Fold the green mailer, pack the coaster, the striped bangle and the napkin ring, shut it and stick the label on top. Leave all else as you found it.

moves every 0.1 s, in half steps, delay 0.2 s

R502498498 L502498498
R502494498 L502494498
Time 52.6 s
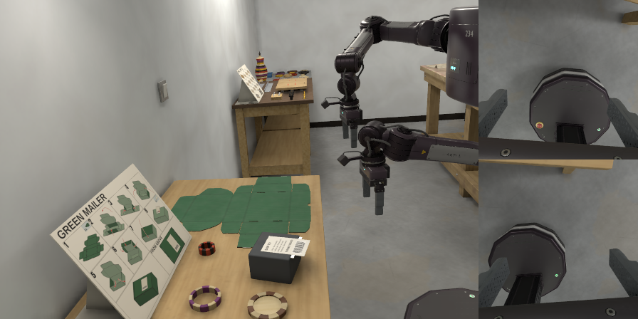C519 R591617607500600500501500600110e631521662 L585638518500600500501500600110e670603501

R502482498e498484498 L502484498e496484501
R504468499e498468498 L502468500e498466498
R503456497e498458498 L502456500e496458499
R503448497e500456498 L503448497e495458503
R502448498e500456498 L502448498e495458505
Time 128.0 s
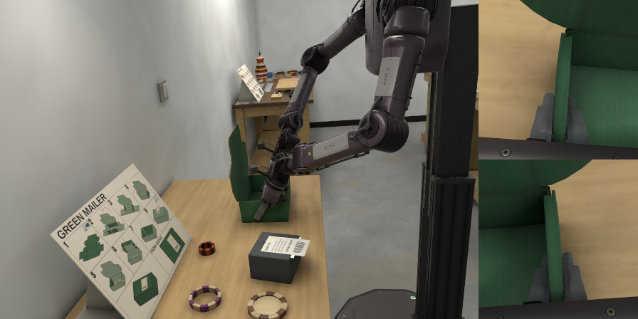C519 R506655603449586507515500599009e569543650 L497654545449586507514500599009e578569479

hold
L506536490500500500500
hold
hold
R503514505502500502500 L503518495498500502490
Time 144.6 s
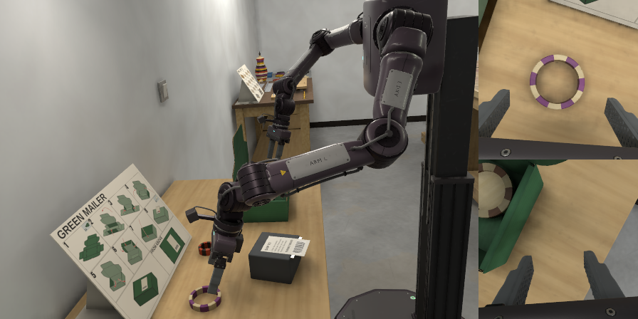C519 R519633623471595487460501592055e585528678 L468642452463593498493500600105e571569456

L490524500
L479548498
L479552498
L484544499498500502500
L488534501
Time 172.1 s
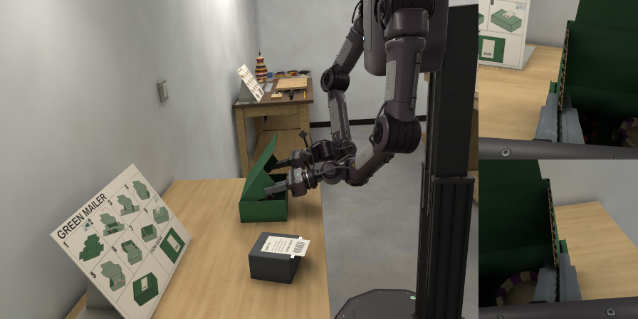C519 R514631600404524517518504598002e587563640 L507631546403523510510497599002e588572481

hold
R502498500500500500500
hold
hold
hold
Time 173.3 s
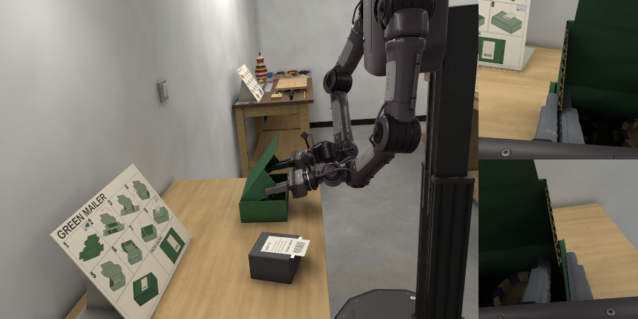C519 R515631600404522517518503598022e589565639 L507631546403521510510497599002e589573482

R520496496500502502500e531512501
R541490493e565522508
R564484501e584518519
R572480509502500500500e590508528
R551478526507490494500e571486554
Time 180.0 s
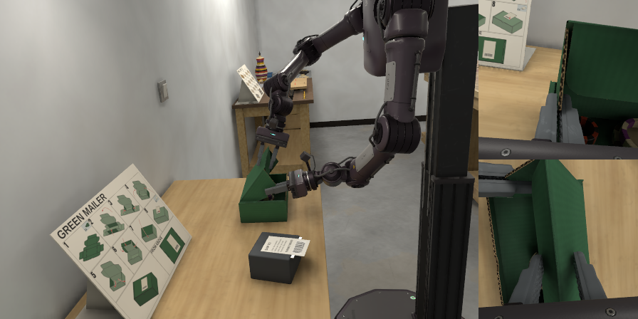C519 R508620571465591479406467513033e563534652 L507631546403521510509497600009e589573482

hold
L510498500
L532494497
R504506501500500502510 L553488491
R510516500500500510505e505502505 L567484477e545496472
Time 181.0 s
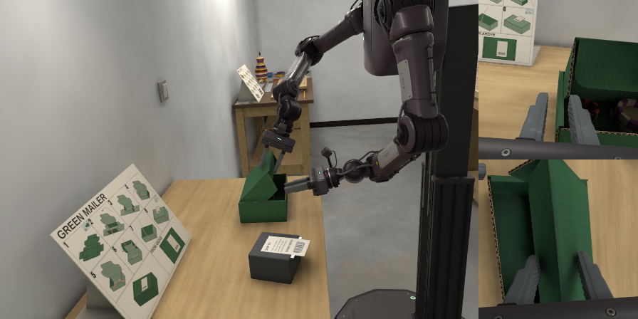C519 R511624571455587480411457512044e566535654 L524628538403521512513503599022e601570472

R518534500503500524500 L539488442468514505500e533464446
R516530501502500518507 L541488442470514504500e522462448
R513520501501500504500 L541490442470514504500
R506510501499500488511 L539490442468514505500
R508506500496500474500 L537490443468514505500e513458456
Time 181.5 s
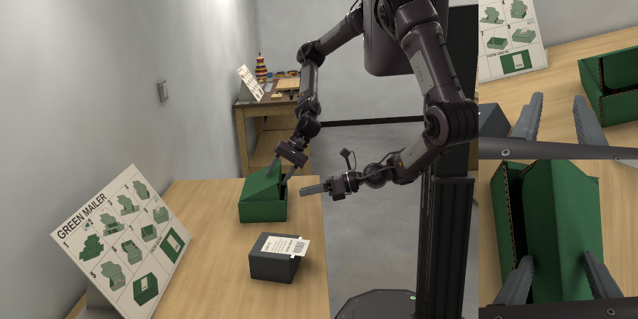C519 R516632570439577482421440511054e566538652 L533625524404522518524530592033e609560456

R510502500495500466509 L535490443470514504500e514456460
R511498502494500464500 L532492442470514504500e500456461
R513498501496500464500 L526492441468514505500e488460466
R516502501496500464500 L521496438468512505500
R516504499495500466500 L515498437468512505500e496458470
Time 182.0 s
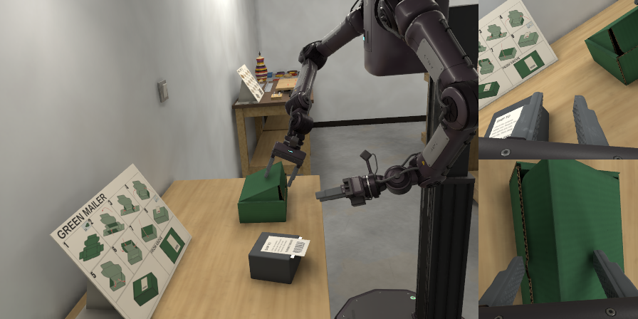C519 R518634569457588479410458512075e568540653 L544622506406525525535559573033e610548443

R516510499496500470500 L509498437470514504500e496458472
R516514501498500474500 L504500436470514504500
R512516499498500480500 L498502435468514505500
R508518500497500486500 L494502434468514505500
R504518501498500492500 L493502432468514505500
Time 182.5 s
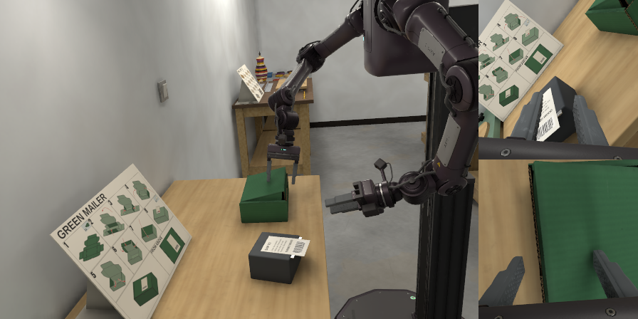C519 R521635569484596476402487513075e565541648 L547622488409529529540578547033e608536435

R502516502 L494504434468512503500
R502512502 L491508441470512502500
R502508502 L486516454470514504500
L478530474468514505500
L472540494470512504500
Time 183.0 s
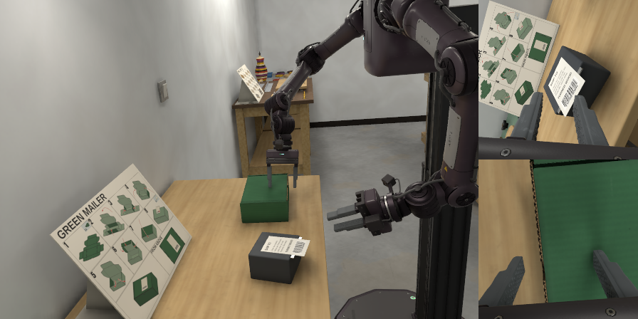C519 R522640569490596475401493514075e565542645 L544624470412535532542590516033e602528431

L471544506472512504500
L477538509478510503500
L489520506488504501500
hold
hold
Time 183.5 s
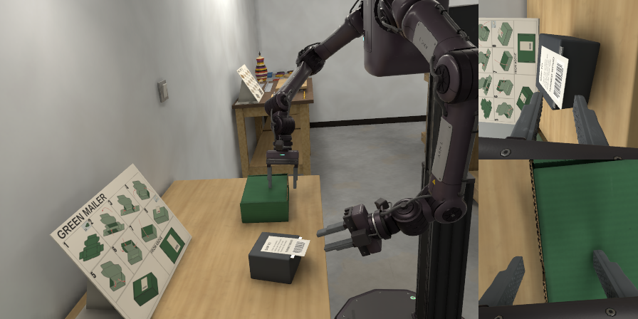C519 R522640569490596475401493514075e565542645 L537634467414540532538592487033e601533433

hold
R502472502 L480508511
R499442506500500500460 L457518518500502500500
R479434525496500499460 L455518518
R463444547491500498460 L468514515500500498491
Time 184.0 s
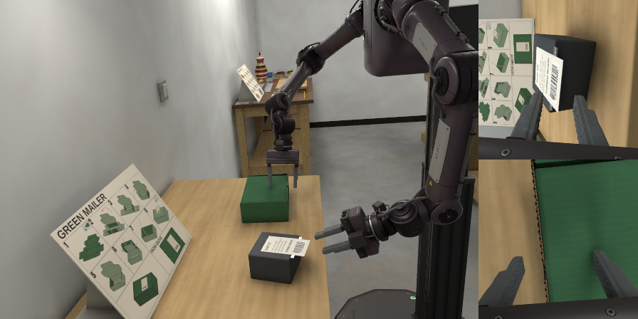C519 R523638569490596475401494514075e565542646 L535636468414541532538591486033e601534434

R450460562487500497460 L480508512
R444476572485498497460 L488504509500500500476
R440482574485498497460 L495500503
R443484570487500497472 L500494500500500500483
R453486559489500498500 L502490500
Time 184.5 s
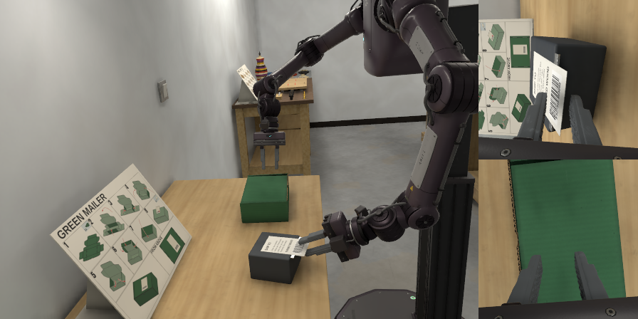C519 R513626580492595468401496514035e566534655 L526639471415541532538591485025e599539436

R465488546491500498500 L504496499
R481494525 L506502499
R493496506498500500500 L506500499
hold
hold
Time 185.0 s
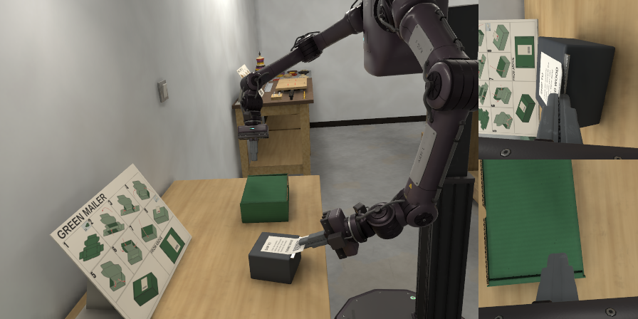C519 R500622597495591458401500514000e566531657 L525637472414540533537592486000e599537435

hold
hold
hold
hold
R505500503
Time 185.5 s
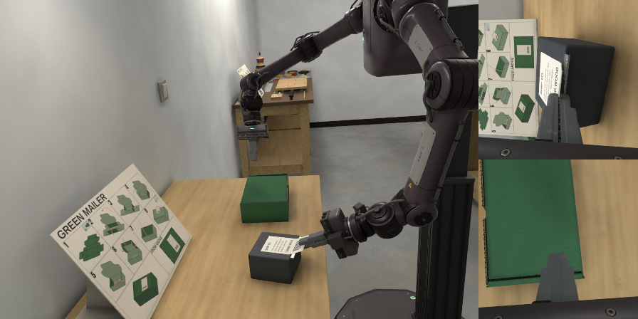C519 R500622596494591458401500514000e566531657 L525637472415540533538591486000e598537435

hold
hold
hold
L506488499
L506476499
L506464499
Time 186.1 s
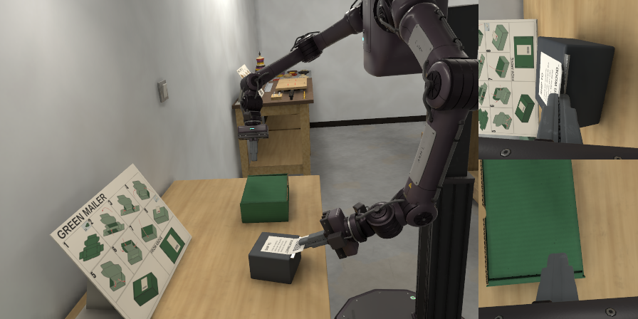C519 R500622597494591458401500514000e566531657 L525637472415540533538591486000e599537435

R502498502 L502456502
L501448504
L501442506
L498438521
L497440542500498500500
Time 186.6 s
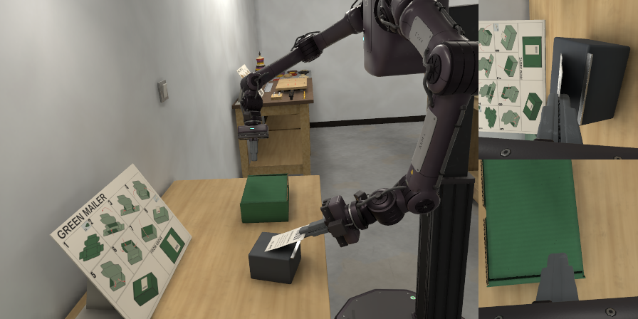C519 R500622596494591458401500514000e566531657 L525627471415541532539591485000e596527430

L494460569500496502500
L493484592500494502500
L493496602500494502500
L493498600500494500500
L491498600500494500500e509570531
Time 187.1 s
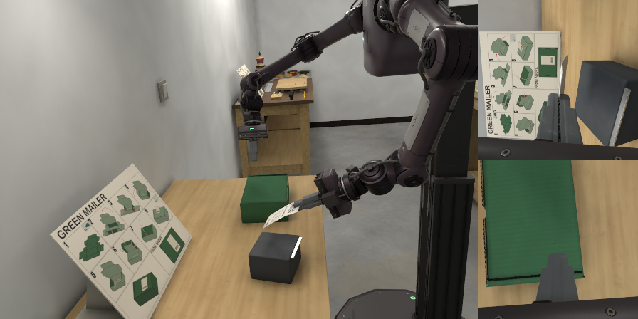C519 R500622596494591458401500514000e566531657 L524616486414541530539591487000e594523429

L491500600500494500500
L493498600500494500500
L493498600500494500500
L493498600500494500500
L493500600500494500500
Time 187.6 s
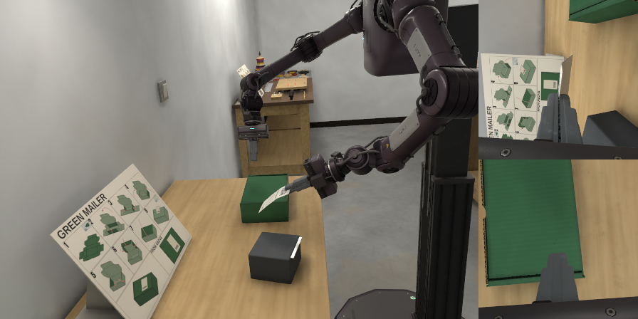C519 R500622597494591458401500514000e566531657 L521616513412541525539591489000e598543439

L493498600500494500500
L493498598500494500500e497566589
L493500598500494500500
L493498598500492500500
L493498598500492500500
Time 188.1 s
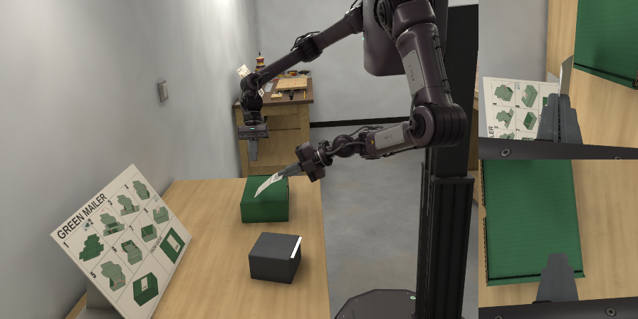C519 R500622597494591458401500514000e566531657 L518616541411541519540591491000e601564460

L493498600500494500500
L493498598500494500500
L492504588502494500500
L496522558
L499538525
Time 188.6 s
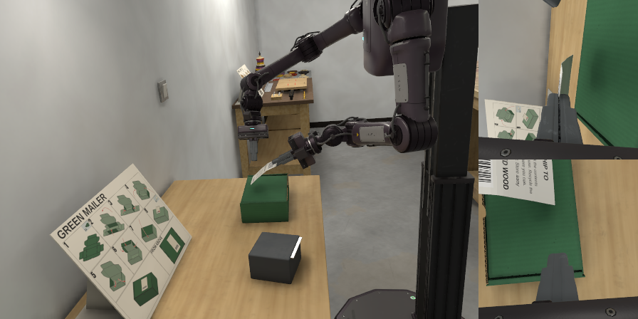C519 R500622597494591458401500514000e566531657 L516616569410541513540591494000e600575490

L503528503500500500500
L503510497
hold
hold
hold
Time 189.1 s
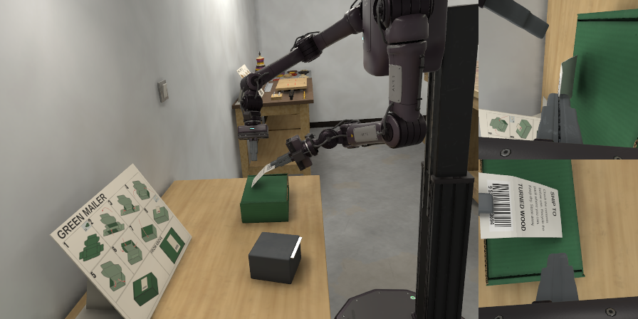C519 R500622597494591458401500514000e566531657 L515622577409541511540591495000e600576501

hold
L499498496
L499500496
hold
hold
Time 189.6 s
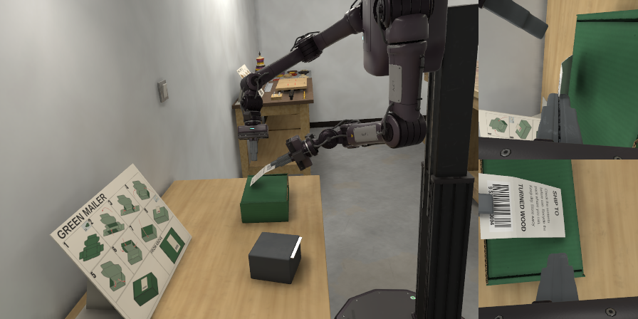C519 R500622597494591458401500514000e566531657 L515622577409541512541591495000e600576501

hold
L502506498
L502516498
L502516498
R501500494 L503514497
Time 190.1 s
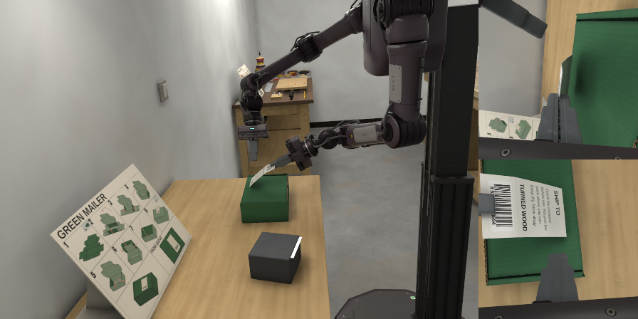C519 R500622597494591458401500514000e566531657 L515623577410541512541591495000e600576501

R500512473 L509518496
R499528449e477512462 L515524495
R499540431 L518526496e497500505
R496544425 L516526497
R499546439500498500500 L509524496
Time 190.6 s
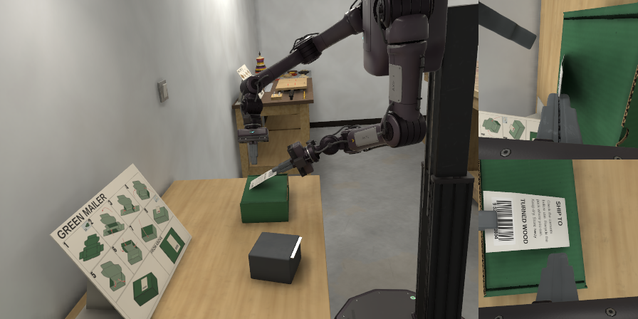C519 R500626592495591458401500513000e564532653 L516628577409541512540591495000e601576502

R499542459 L510524498
R500530480 L506518499
R503520493 L504512499
R502516500
R502514500 L502500500
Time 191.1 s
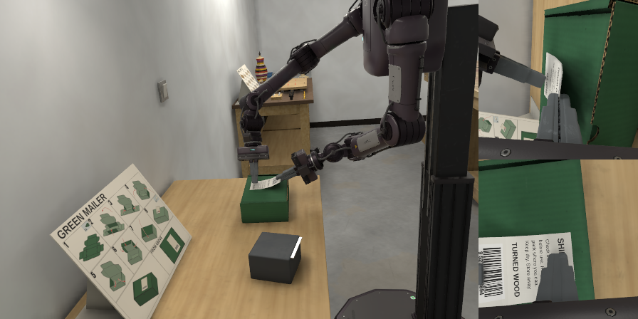C519 R499637578495590458401501513000e559539640 L519635577409541512540591495000e601576504

R502516500 L502500500
hold
hold
hold
L502496500500500498513
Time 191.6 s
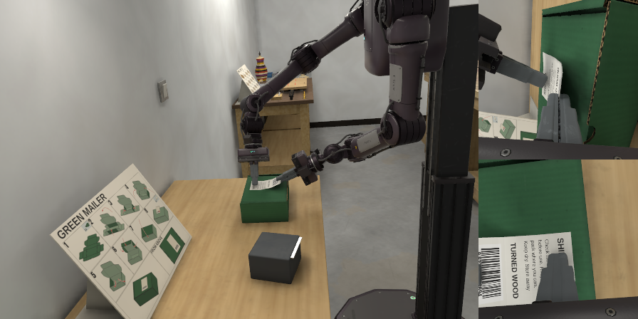C519 R499638578495590457401500512000e559539638 L519636577409540512540591495000e600576505

L502494500
L502494500500500500500
L506492499
L514490497
L523488495
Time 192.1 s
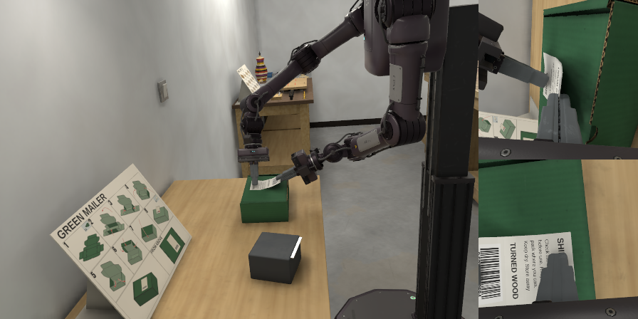C519 R499638578495590457401500512000e559539638 L519635577410541511541591495000e600576504

L531484493
R502512500502502500529 L540480493
R502502500 L547478492
R508488498 L548476486500500500540
R530470496 L535476462500500500540
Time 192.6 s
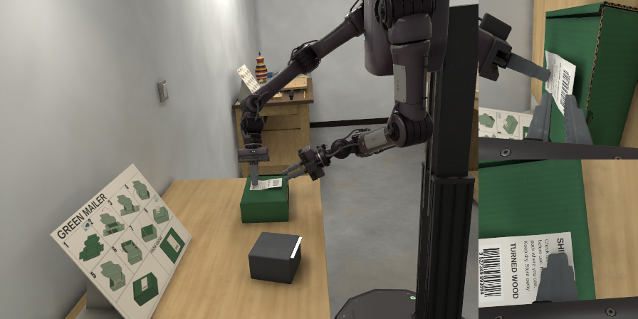C519 R499638578495590457401500513000e559539638 L526631576410541512541591495013e605576501

R554460494 L523476438500500502540
R568472491 L517476429500500502540
R563490490 L514478432500500500540
R540512493 L508484441500500500535
R516530497 L505488456
